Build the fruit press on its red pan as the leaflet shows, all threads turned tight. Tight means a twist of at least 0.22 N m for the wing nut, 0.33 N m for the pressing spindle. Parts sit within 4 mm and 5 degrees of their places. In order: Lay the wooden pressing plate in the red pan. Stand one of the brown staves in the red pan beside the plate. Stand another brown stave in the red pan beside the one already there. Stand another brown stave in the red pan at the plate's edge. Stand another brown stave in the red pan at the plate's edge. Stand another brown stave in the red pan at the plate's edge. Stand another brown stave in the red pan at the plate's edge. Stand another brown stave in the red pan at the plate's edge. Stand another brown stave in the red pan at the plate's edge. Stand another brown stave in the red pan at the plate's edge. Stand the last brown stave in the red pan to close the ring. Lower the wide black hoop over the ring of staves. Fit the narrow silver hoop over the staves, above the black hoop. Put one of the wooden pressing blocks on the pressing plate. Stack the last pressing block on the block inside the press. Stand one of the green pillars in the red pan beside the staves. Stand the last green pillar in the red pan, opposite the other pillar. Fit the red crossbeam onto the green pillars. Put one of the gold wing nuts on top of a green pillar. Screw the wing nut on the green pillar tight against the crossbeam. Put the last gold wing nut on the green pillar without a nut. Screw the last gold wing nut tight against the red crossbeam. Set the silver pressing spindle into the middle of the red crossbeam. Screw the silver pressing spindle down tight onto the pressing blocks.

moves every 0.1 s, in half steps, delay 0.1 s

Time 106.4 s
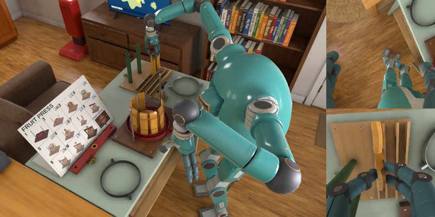C546 R485744609505600497589495454005t500489645i512511646m488512646e554662614 L519689379500600501451500587126t500575645i512426647m488426647e582655346

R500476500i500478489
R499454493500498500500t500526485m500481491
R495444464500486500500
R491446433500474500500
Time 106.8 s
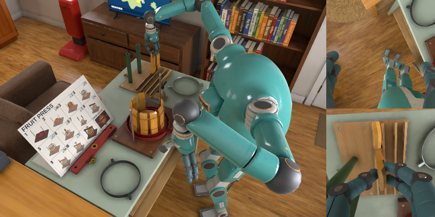C546 R485737608505600497590495456004t500490645i512511646m488512646e555661614 L519689379500600500451500587126t500575645i512426647m488426647e582655346

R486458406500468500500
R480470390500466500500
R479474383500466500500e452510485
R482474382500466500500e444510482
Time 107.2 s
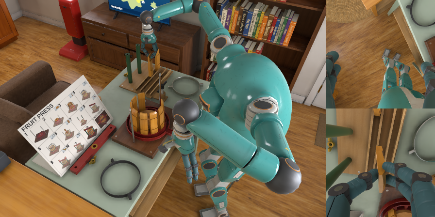C546 R481729587505600499598495479000t500500640i512503643m488506643e551662613 L519689379500600500451500587126t500575645i512426647m488426647e582655346

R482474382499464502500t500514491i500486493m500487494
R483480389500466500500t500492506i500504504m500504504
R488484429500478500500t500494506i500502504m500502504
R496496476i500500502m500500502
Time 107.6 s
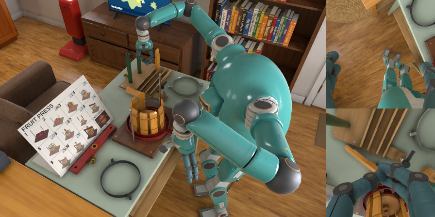C546 R478724564504600500600496502000t500500641i512504644m488506644e537665608 L519689379500600500451500587126t500575645i512426647m488426647e582655346

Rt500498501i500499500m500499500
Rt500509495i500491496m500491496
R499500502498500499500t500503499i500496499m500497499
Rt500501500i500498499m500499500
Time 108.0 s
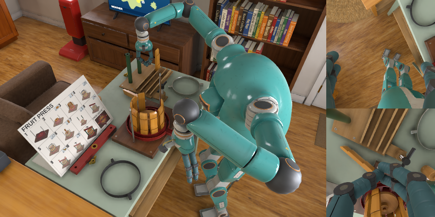C546 R477723561504600500600496505000t500497644i512504646m488505646e535665607 L519689379500600500451500587126t500575645i512426647m488426647e582655346

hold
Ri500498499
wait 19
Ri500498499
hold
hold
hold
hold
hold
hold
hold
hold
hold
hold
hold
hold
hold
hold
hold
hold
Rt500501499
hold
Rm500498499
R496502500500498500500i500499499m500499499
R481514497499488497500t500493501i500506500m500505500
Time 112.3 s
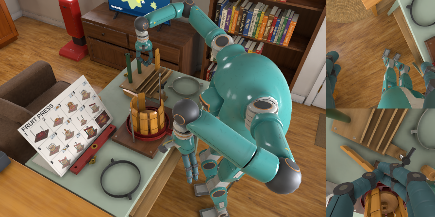C546 R477723561504600500600496505000t500496644i512504646m488506646e535665607 L519689379500600501451500587126t500575645i512426647m488426647e582655346

R463532493497476496500t500482502i500517501m500516501
R446558491494464495500t500477501i500517500m500520501
R437578492492454494500t500482500i500518500m500517500
R434588490492450494500
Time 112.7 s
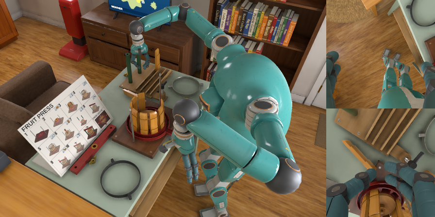C546 R470730560508600498597493522019t500481646i512517647m488518647e528670603 L519689379500600500451500587126t500575645i512426647m488426647e582655346

R434588490491450496500
R438588490491452496500m500502500
R444586491490454497500
R459570493492462498500
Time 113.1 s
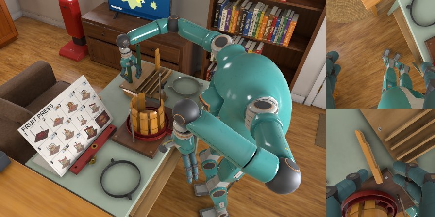C546 R456749558514599495582491556039t500471645i512528647m488527646e515683593 L519689379500600500451500587126t500575645i512426647m488426647e582655346

R475550497494474499500
R489524499497488501500
hold
hold
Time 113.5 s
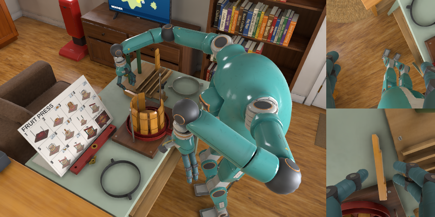C546 R450761556518598494569492572039t500471645i512528647m488528646e510690586 L519689379500600500451500587126t500575645i512426647m488426647e582655346

R500500500
R498504499500500500500
R501514498
R504524495500498500500
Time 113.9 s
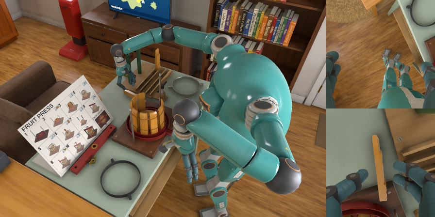C546 R450761557517598494569493572039t500471645i512528647m488528646e510690586 L519689379500600501451500587126t500575645i512426647m488426647e582655346

R504530495
R504532497
R500532500
R500530500
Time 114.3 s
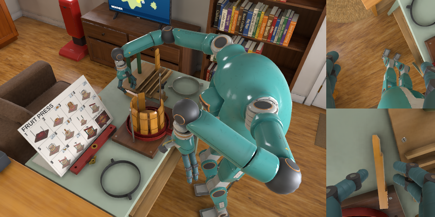C546 R451767556517598494568493573039t500471645i512528647m488528646e510693585 L519689379500600501451500587126t500575645i512426647m488426647e582655346

R500530500
R499526502
R500514500
R500504500
